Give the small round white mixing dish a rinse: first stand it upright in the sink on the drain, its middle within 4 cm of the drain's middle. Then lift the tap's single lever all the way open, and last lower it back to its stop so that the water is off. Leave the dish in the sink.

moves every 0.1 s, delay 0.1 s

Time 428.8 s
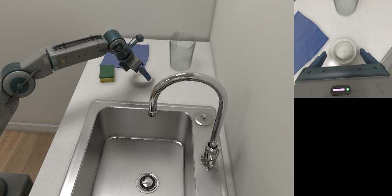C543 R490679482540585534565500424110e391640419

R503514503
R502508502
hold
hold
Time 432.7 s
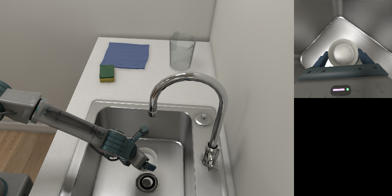C543 R496714390540585534565500424093e393627379

R507533487
R505524493
R503515497
R501507499
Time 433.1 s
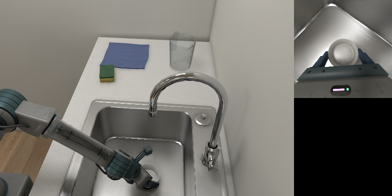C543 R499728384540585534565500424093e401633376

R500502500
hold
hold
R500500500
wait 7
R500500500500500500517
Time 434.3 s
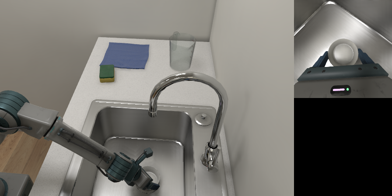C543 R499730383540585534565500424093e402634376

hold
hold
hold
R500498500
R500491500
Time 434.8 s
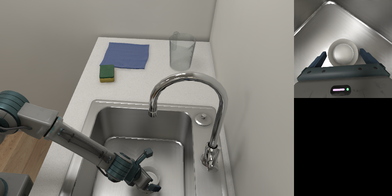C543 R499730383540585534565500424110e402634376

R500480499501501499495
R502466496503502496500
R504455491505504493483
R507447484508507489500
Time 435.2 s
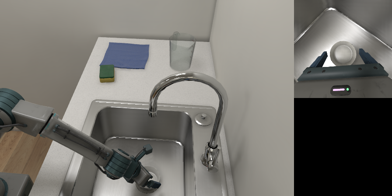C543 R499722383543583535564500423105e398631375

R511443479511510485486
R515442475512511482500
R519443474512511482489
R526446476511510484500
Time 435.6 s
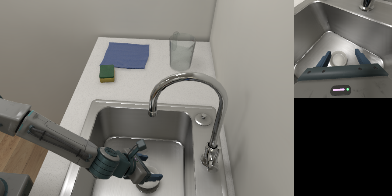C543 R504698374564567539553499415079e388624369

R533448479510508485490
R539451482509507487500
R541454483507506490493
R540459486506505492500
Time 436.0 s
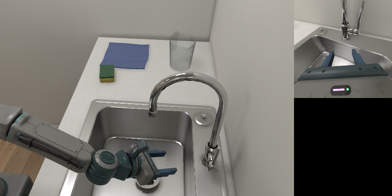C543 R517675365581545538542503409058e388625365

R538464489505505493496
R533471491503504494500
R526478494502502496500
R518485495502502497500
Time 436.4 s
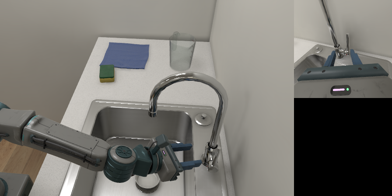C543 R533660360587534536536505407047e398632363

R511490497
R505495499
R501499500500500499497
R500500500500500499497
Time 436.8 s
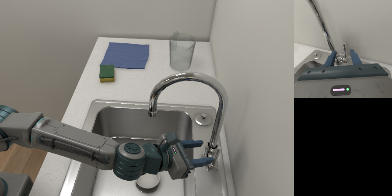C543 R538655359588532535535506406047e402635363

hold
hold
hold
R508503501500500500497
R517506503500500500488
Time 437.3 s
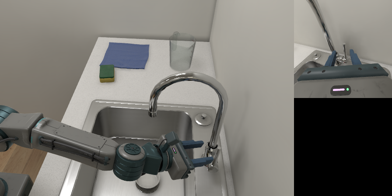C543 R538655359589531535535506406044e402635362

R525510506
R526509508500500500496
R521507507
R514505505
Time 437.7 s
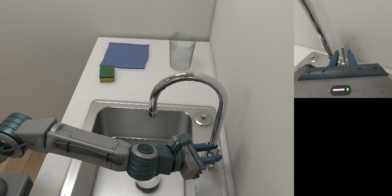C543 R548658361588531535535506406028e411644363

R506501502
R502500501
hold
R500500500500500500472
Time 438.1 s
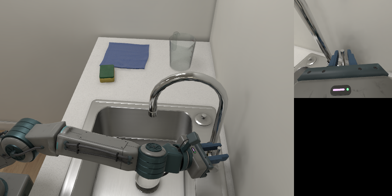C543 R551659362588531535535506406028e414648363

hold
hold
hold
hold
R498500500500500499500
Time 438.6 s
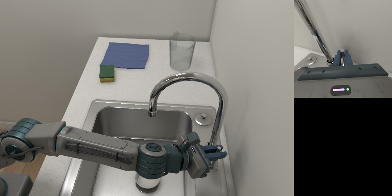C543 R551659362589531535535505406011e414648363

R495500501499500498500
R490500501497500495500
R485501501494500494500
R481502501492501494500
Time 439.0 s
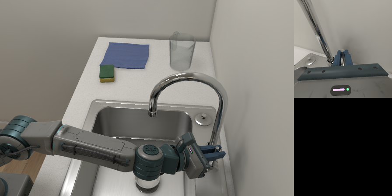C543 R550659362590527534535502406012e412645363

R479504501492502493500
R478506501492504492500
R479508502492505492500
R481510502493505494500
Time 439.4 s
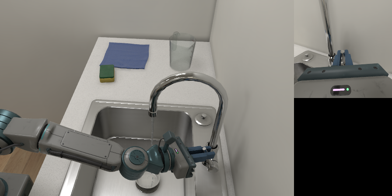C543 R543661362595517527529487405011e403636360

R484510502495505496500
R488508501496504497500
R491507501497502499500
hold
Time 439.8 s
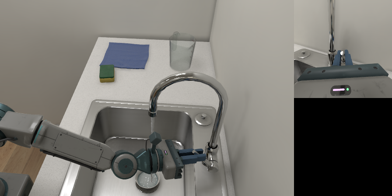C543 R538663362597510521522480405011e398632363

R494505501
hold
hold
hold
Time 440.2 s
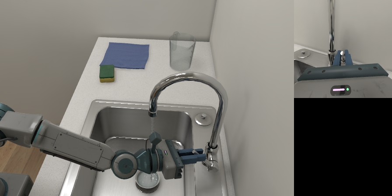C543 R538664362597510521522480405012e398632363

hold
hold
hold
hold
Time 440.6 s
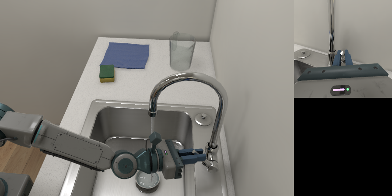C543 R538664362597511520522480405012e398632363

hold
hold
hold
hold
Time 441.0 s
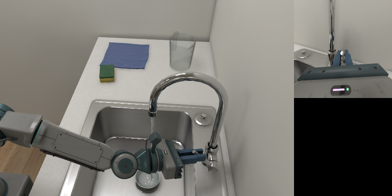C543 R538664362597511520522480405012e398632363

hold
hold
R496503501499500502500
R498502502499499503500
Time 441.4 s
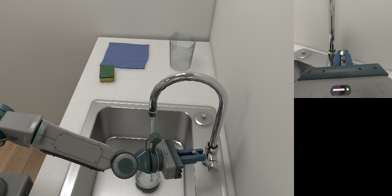C543 R538664362597511521522480405012e398632363

R502498502501497505500
R508494502503495507500
R514491502506494508500
R518490501508494507500
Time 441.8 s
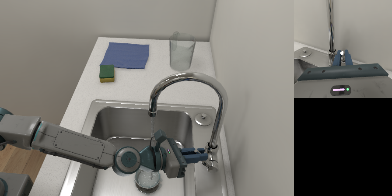C543 R540662362595519524527483405011e399633360

R520492500510494508500
R521494500511495509500
R520496500510498509500
R517498500510499507500
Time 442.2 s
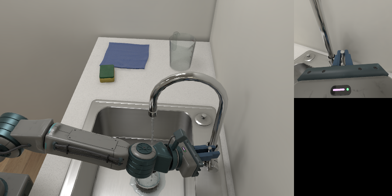C543 R548660362590528532534497406011e407640361

R513500499508499505500
R509500499506499503500
R506500500
hold
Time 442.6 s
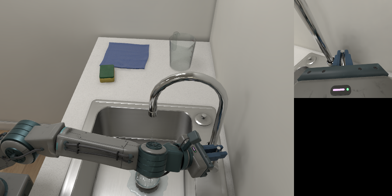C543 R552659362588532534535505406012e415648362

R502500500503500500500
hold
hold
hold
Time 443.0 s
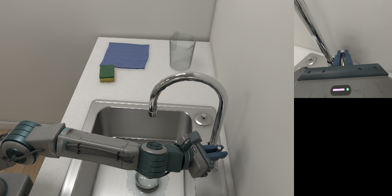C543 R552659362588532535535505406012e415649362

hold
hold
R503501499503500501500
R504501499504501502500
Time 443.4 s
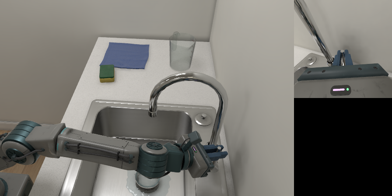C543 R552659362588532535535506406012e415649362

R505501499
hold
hold
hold
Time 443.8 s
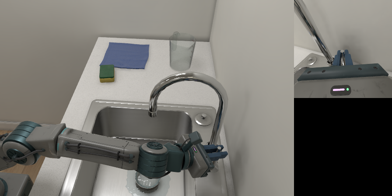C543 R552659362588533535535507406012e416650362

hold
hold
hold
R504501499502500500528
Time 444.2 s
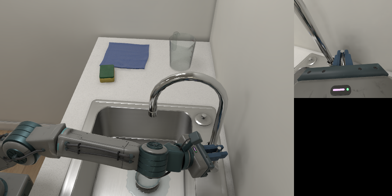C543 R552659362588533535534507406012e416650362

hold
R501501500
R498498501
R498499501500500499500
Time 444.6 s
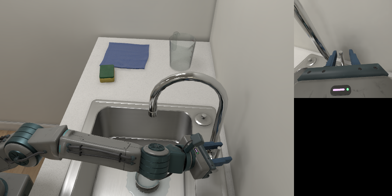C543 R553660362588532535534508406040e416651361

R497500500500500499503
R491497497
R484493494499500500514
R473490491498498502500
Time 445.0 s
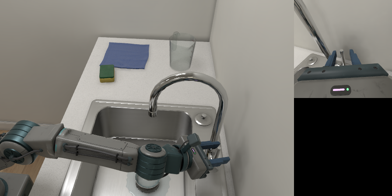C543 R550659361588531535535508406056e414648361

R464489488497496504526
R458488487494494507500
R457489489491492510520
R463491492491491511500
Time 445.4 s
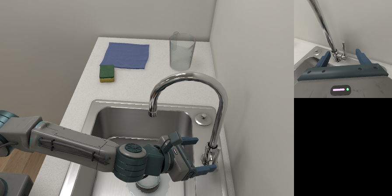C543 R537655357585538538539505408083e403637360

R470494493492491510507
R480497496494494508500
R487498497496496506500
R494499499
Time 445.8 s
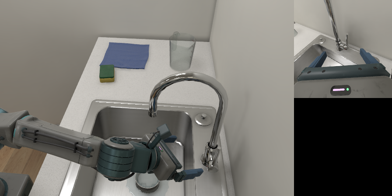C543 R523652354573554542549500413110e399633359

R499500499499499501500
hold
hold
hold
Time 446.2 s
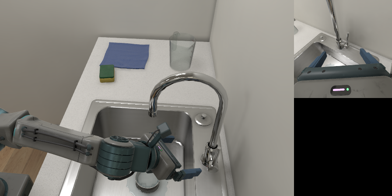C543 R523652354572556542551500414110e399633359

hold
hold
hold
hold
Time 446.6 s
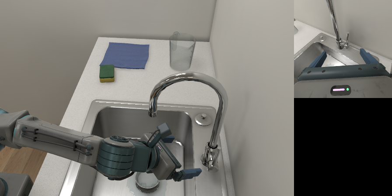C543 R523652354572556542551500414110e399633359

hold
hold
hold
hold
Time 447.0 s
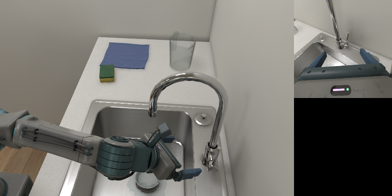C543 R523652354572556542551500414110e399633359

hold
hold
hold
hold
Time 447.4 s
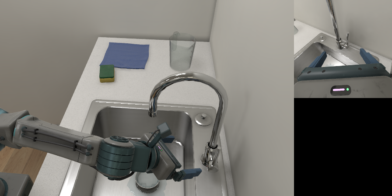C543 R523652354572556542551500414110e399633359

hold
hold
hold
hold
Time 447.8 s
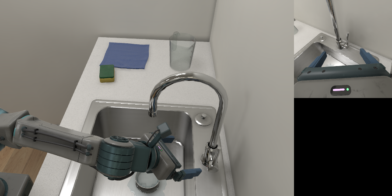C543 R523652354572556542551500414110e399633359

hold
hold
hold
hold
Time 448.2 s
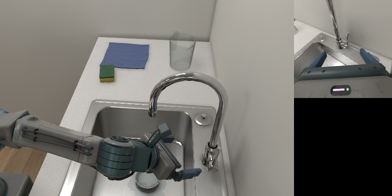C543 R523652354572556542551500414110e399633359

done
